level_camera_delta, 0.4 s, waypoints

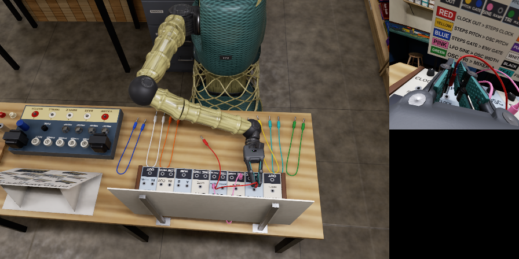R 159 1193 386, 1 3 -100, -100 1 -1, 12. Base. Camera 2160, -6 88 46, 100 7 0

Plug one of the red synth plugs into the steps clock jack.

R498503500500500500488
